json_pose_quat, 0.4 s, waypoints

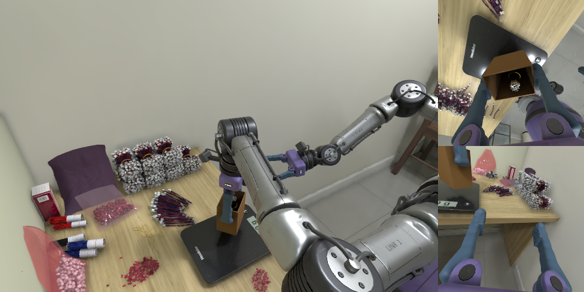R 462 320 61, 33 93 -17, 94 -34 0, 90. L 346 515 119, 0 0 -100, 65 -76 0, 74. Camera -54 796 649, 70 -41 -59, -50 -87 2
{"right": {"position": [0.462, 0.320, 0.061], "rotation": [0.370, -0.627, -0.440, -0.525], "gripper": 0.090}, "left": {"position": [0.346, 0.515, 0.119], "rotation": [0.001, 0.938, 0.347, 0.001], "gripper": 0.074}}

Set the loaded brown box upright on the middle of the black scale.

{"right": {"rotation": [0.370, -0.627, -0.440, -0.526]}, "left": {"position": [0.320, 0.530, 0.098], "rotation": [-0.001, 0.906, 0.422, 0.000], "gripper": 0.072}}
